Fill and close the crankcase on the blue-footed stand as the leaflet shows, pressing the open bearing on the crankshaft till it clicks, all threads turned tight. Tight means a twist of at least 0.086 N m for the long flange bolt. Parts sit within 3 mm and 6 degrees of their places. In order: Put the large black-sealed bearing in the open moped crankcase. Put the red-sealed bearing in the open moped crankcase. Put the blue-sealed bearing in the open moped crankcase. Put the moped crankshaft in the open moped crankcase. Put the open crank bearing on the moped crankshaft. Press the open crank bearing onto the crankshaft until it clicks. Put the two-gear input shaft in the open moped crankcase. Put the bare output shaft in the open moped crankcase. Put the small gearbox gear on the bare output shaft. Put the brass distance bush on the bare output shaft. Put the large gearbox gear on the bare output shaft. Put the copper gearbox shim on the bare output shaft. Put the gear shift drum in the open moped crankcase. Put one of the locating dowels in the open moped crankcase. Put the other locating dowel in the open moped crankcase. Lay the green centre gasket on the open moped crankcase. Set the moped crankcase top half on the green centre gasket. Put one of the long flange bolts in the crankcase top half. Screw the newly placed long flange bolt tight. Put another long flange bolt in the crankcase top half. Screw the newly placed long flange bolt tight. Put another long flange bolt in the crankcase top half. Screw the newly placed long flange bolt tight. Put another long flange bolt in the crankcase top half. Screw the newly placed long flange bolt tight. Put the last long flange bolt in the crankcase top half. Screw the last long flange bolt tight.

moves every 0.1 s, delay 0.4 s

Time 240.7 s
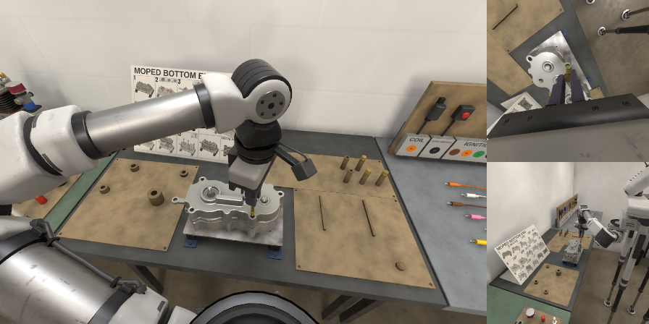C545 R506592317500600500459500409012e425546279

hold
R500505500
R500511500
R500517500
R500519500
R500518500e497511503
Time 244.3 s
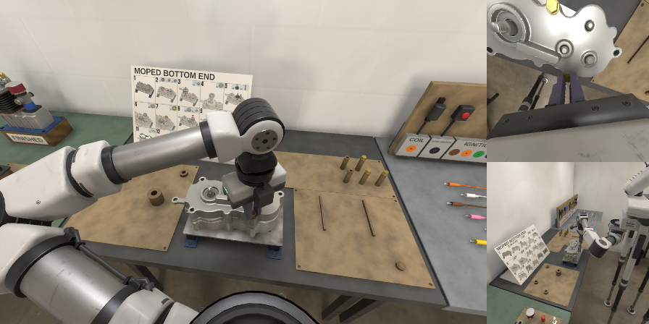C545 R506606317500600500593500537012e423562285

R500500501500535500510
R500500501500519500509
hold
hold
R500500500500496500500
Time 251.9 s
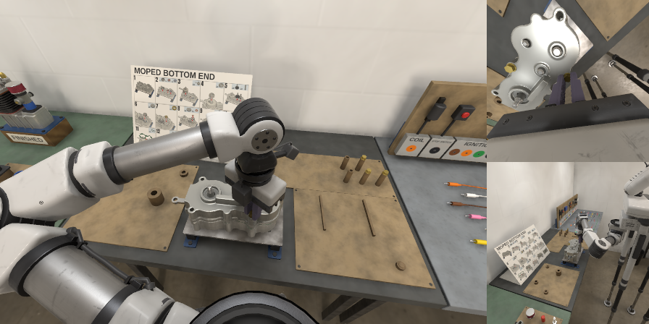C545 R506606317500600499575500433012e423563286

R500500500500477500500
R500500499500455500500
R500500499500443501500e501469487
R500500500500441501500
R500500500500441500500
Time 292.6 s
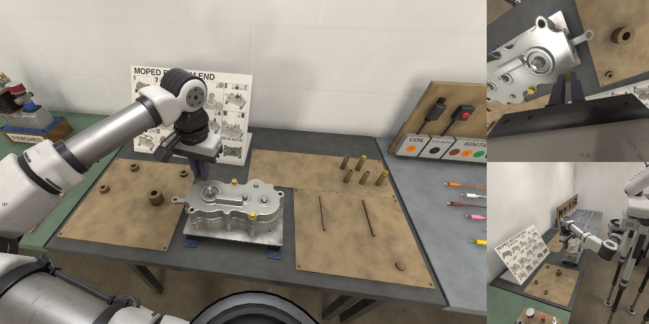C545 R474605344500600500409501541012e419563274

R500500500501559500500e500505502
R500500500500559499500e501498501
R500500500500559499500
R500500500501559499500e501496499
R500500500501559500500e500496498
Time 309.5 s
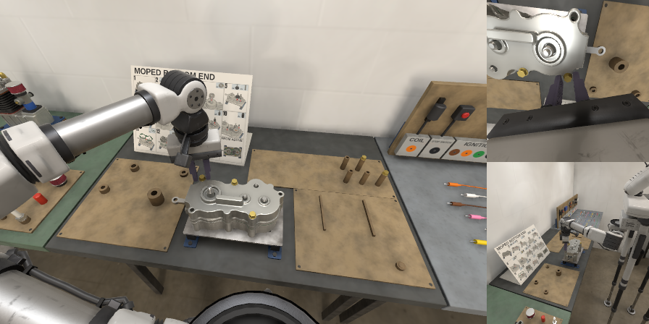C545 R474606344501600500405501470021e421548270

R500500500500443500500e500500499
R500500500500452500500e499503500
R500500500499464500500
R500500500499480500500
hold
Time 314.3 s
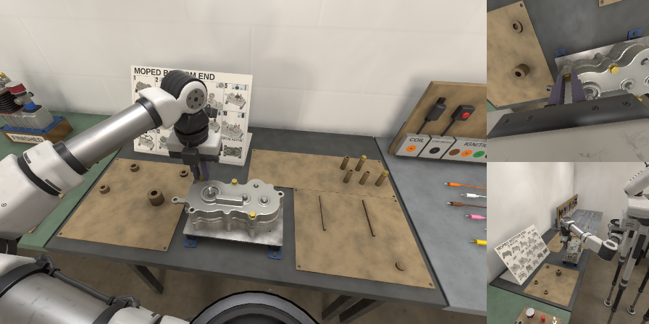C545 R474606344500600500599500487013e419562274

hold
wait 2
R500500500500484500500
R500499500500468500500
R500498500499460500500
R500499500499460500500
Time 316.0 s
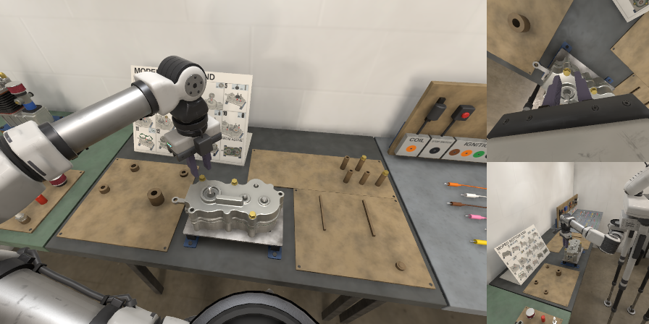C545 R475599344501600500572499569026e421552273

R556506517500478500500e530497546
R556507517501478500500e531502545
R556506516501478500500e534506545
R557507516500477500500e538504543
R556507517500477500500
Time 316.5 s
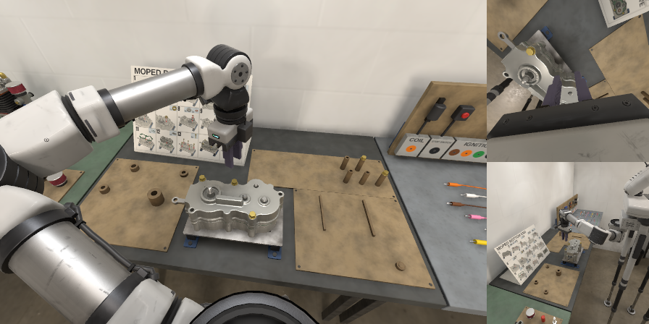C545 R497598351500600499547500588026e431546291

R556506517501478500500e544502536
R556506517501478500500e544511535
R556507517500478500500e547510532
R556507518500477500500
R556506517501477500500
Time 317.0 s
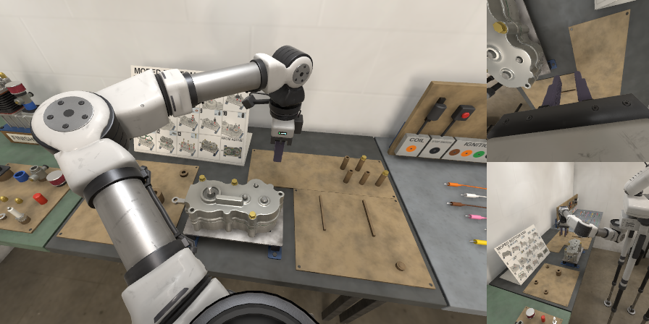C545 R526601360500600499509501600026e450546313

R556506517501478500500
R556507517501478500500
R556507518501478500500
R556506518501478500500
R556507517501478500500
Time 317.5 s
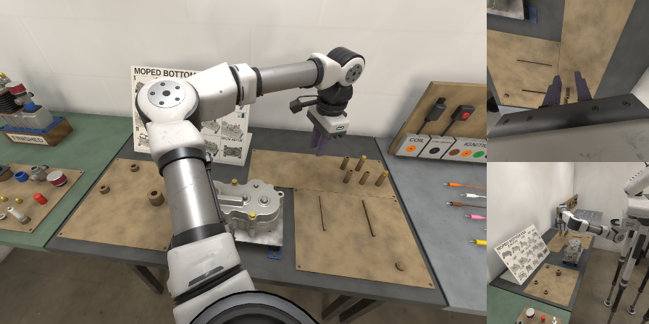C545 R555605369500600499470501595026e475549329

R554509517501478500500
R543515514501481499500
R529519510501485499500
R513517506501491500500
R504512502
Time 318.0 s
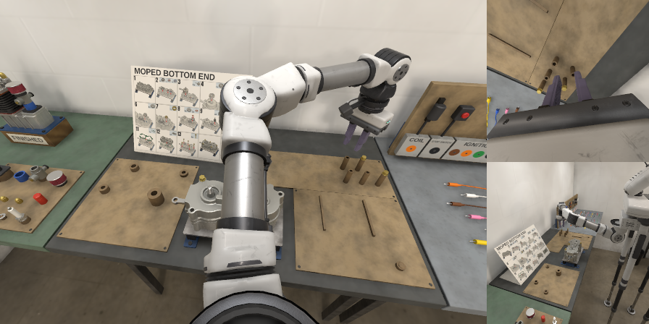C545 R584608378500600499436500576026e506552335

R500506501
R500502500500500499500
hold
R500500500
hold
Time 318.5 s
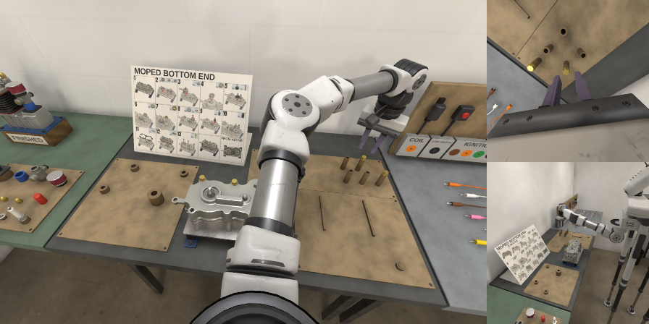C545 R598616382499600500420500560026e522558334

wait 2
R502506500
R503513500
R503517500
R502516500
R501512500
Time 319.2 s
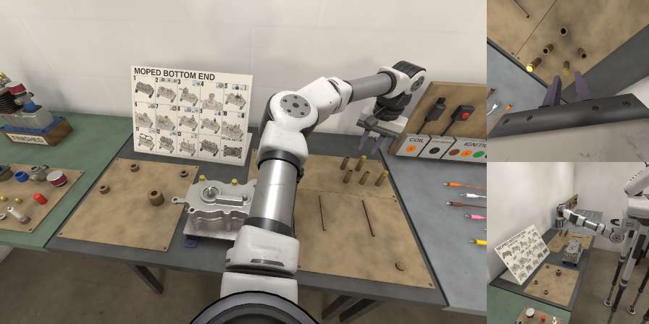C545 R598616382500600500420500560026e521558334

R500507500
R500503500
hold
R500500500500500500474
hold
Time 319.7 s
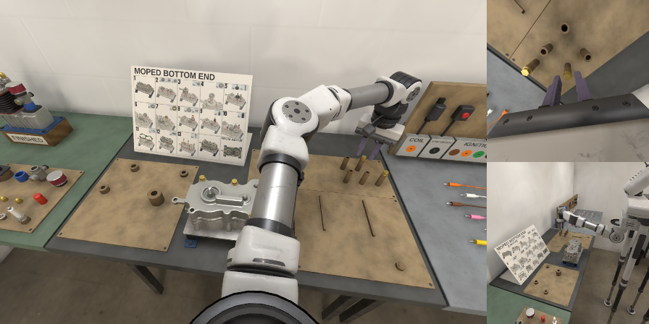C545 R599623382500600500420500560026e522562335

hold
hold
hold
hold
hold
hold
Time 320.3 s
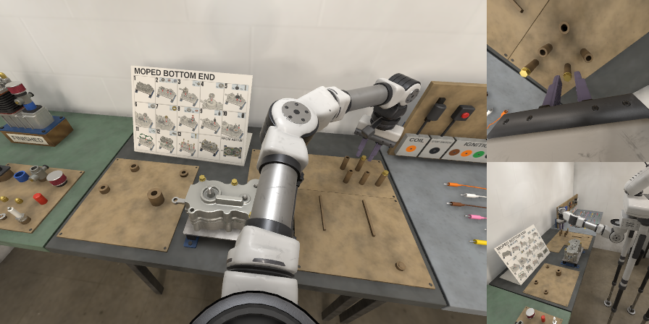C545 R599624383500600500420500560018e522562335

R500489500500495500500
R500477500500490500500
R500468500500487500500
R500467500500486500500
R499468500500486500500
R497470498500487501500
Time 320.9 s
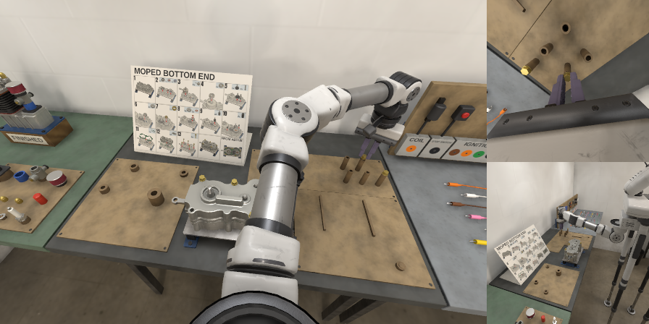C545 R599621382500600500417500556012e522561335

R488474493500486501500
R477478486500484500500
R464483479500480500500
R457486472500477500500e444483498
R454489469499476500500e441491497
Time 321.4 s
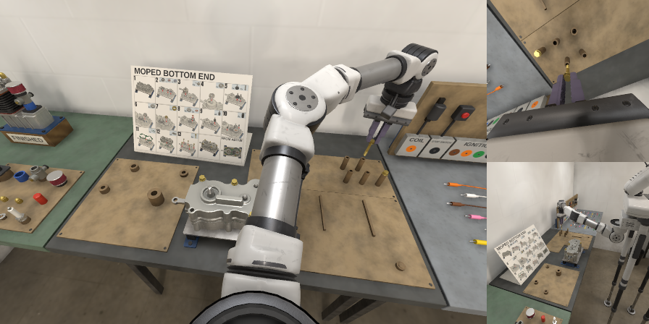C545 R598605382500600500406500535012e523553333

R453489469499476500500e442501497
R453489470499476500500e445498492
R453489470499475500500e447499489
R453488469499475500500e449500486
R452489470499476501500e450497482
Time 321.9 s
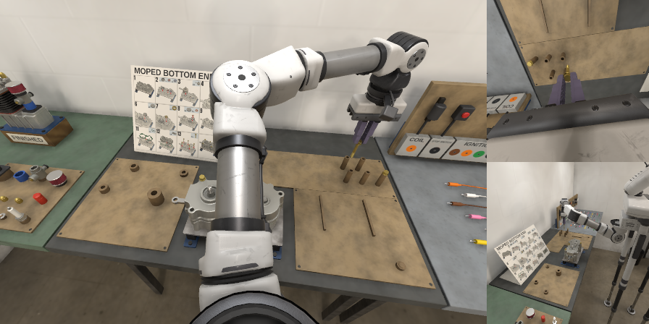C545 R579597369500600501400500498012e499544332

R452489470499476501500e452493477
R453489469499476500500e453502478
R453489469499475500500e454504475
R453490470499475500500e456499469
R454491471500476501500e458493463
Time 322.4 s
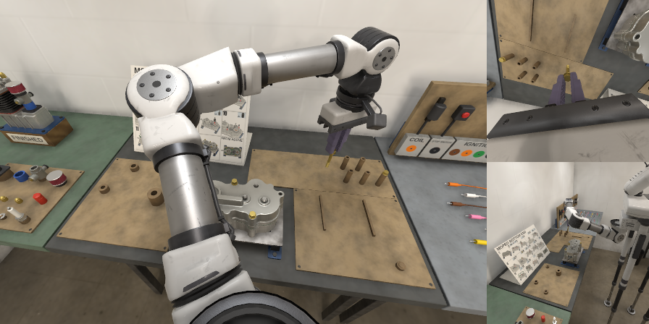C545 R554592354500600500410500456012e472544325

R457494472500478501500
R467502479499482500500
R479510486499487500500
R490512493499492500500
R496510498
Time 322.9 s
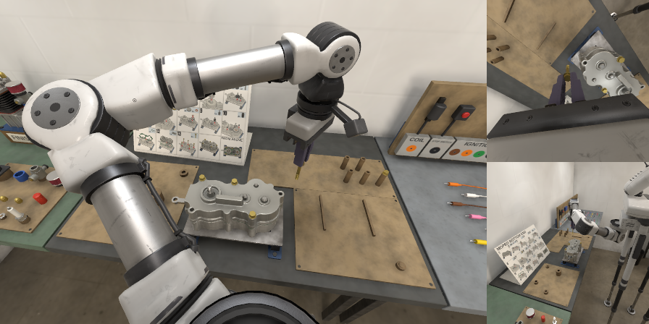C545 R531586338500600501437501423012e449542310

hold
R500502500
hold
hold
hold
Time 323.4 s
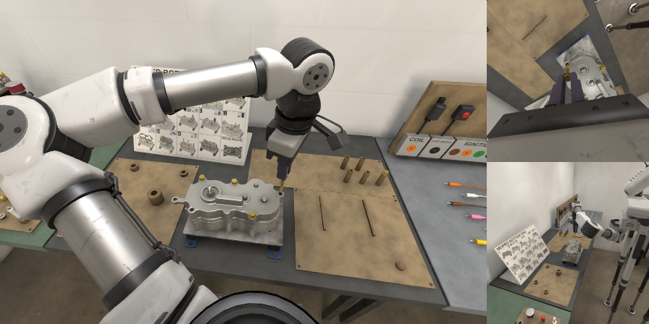C545 R523590333500600500451500413012e440542301

R501503501
R501506501
R501509500
R500509500
R500506500
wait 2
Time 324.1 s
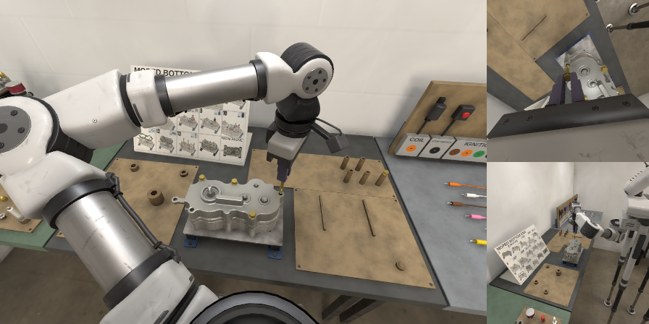C545 R523592333500600500451500413012e440543301

hold
R500505500
R500511499
R500517499
R500519500
R500519500
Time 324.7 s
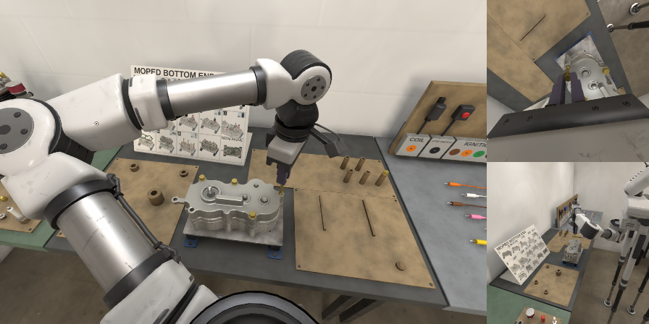C545 R523594333500600500451500413012e439544301

R500515500
R500510500
R501506500
Re499506503
hold
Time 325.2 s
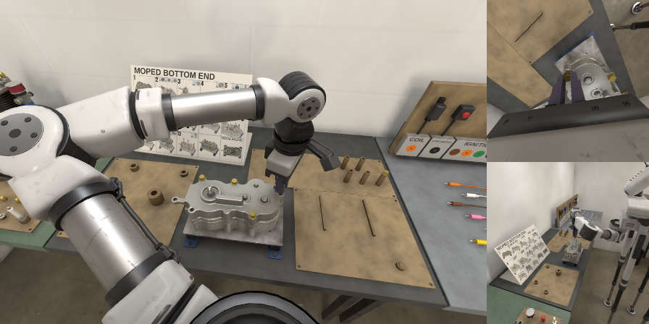C545 R523603333500600500451500413012e439546302

hold
hold
R501503500500522499500
R501503500500544499500
R501502500500556499500
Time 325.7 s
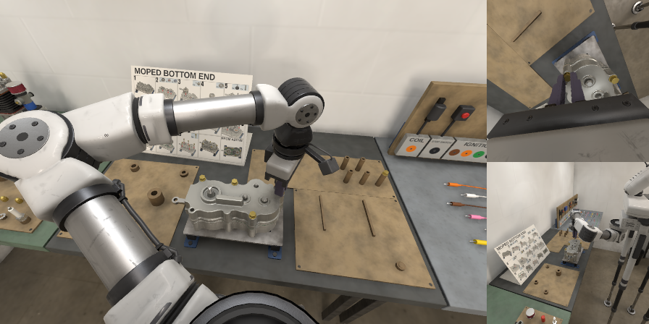C545 R523605333500600500451500413012e439549303

R501502500499557499500
R501502500499558499500
R501502500500558499500
R501502500500558499500e501511504
R501502500500557499500e501506502
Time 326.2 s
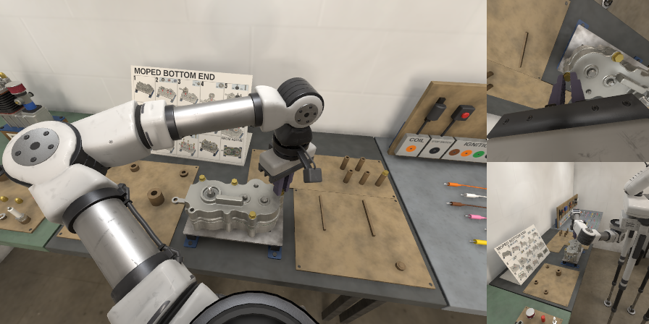C545 R523605333500600500411500455012e438554305

R501502500500557499500e500501500
R501502500500558499500e500501500
R501501499500558499500e500502500
R501501499500557499500e500499499
R501501499499557499500
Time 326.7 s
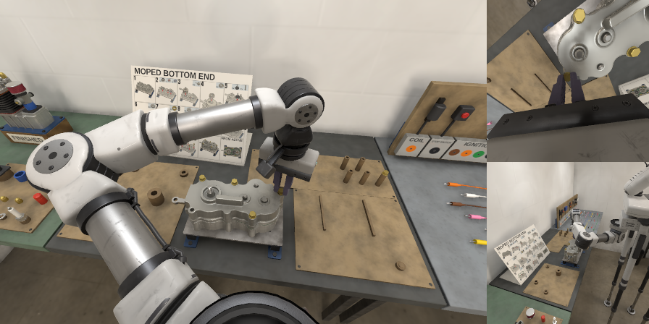C545 R524605333500600500414500551012e438561308

R500501500499557499500e499502500
R500501500499557499500e499500499
R500501500500557499500e499501499
R500501500500557499500e500499499
R500501500500557499500
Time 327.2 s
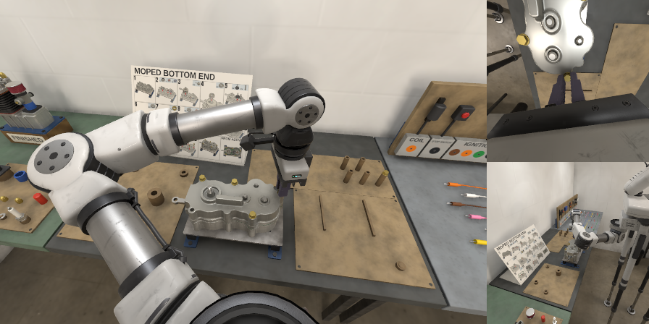C545 R524605333500600500497500600012e438561308

R500501500500557499500e499497498
R500500500500557499500
R500500500500557499500e500498499
R500500500500557499500e500498499
R500500500500557499500e501499500
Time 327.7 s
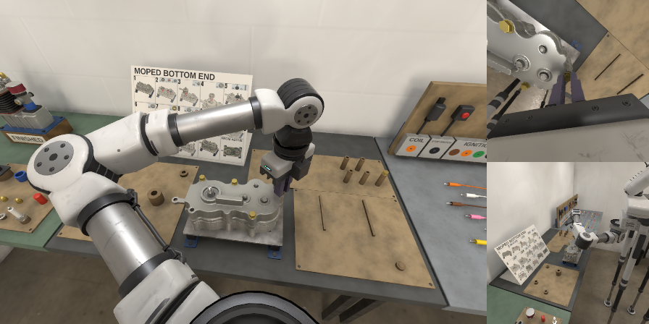C545 R524605333500600500583500556012e438562308

R500500501500555499500e500498499
R500500501500546499500
R500500501500535499510
R500500500500520500509
hold
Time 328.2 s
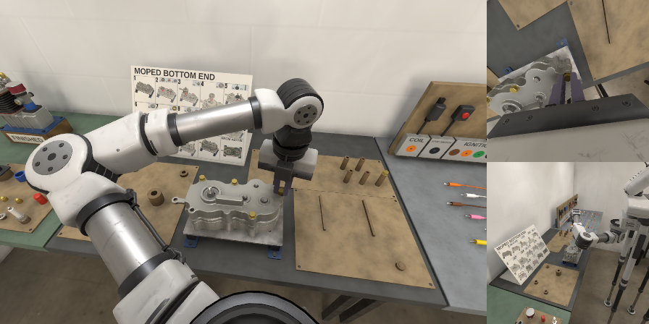C545 R523605333500600499595500469012e438561308

hold
hold
hold
R500500500500496500500
R500500500500477500500e498488495
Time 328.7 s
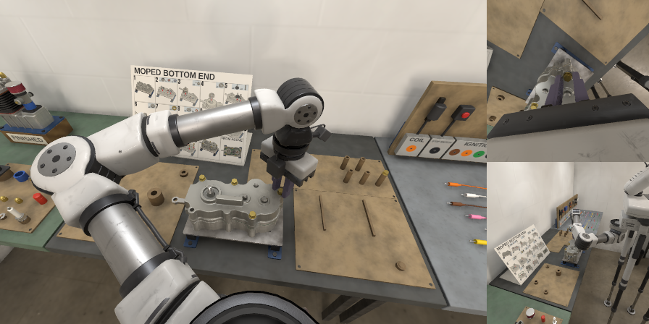C545 R523605333500600499567500426022e438563308

R500500500500455500500
R500500500500443500500
R500500500500441500500
R500500501500441501500
R500500500500441501500
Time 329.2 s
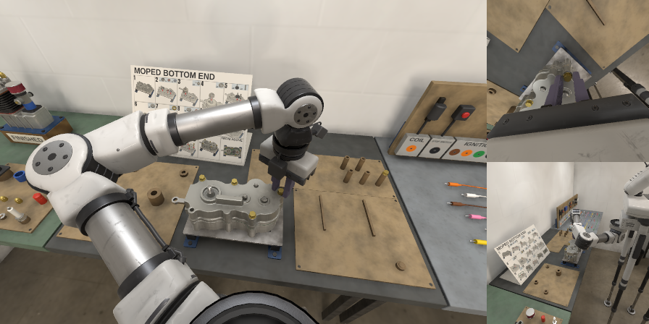C545 R523605333500600499581500441021e438561307

R500499500500441501500e501484494
R500500500500441500500e500492496
R500500500500441500500e500499499
R500500500500441500500e500499499
R500500500500441501500e500501501
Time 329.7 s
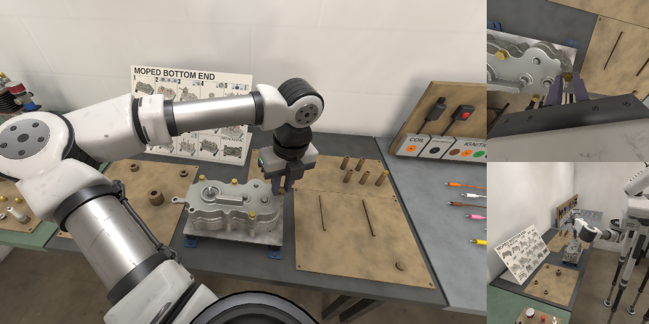C545 R523605333500600500592500540021e438549303

R500500500500441501500e500499500
R500500500500441500500e499505501
R500500500500441500500e500499499
R500500500500441501500e499502501
R500500500500441501500e500497499
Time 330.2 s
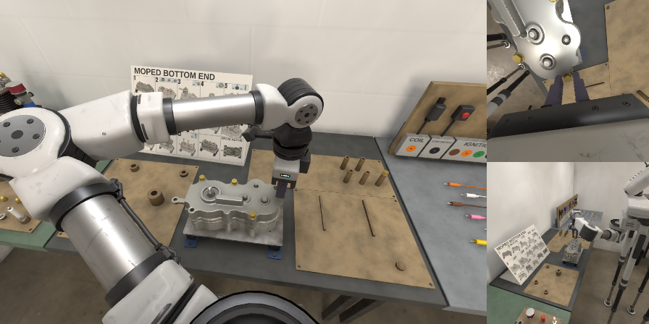C545 R523605333500600500511500599021e438547302

R500500500500441500500e500502500
R500500500500441500500e500497498
R500500500500441501500e500502501
R500500500500441501500e501496499
R500500500500441501500e500501501
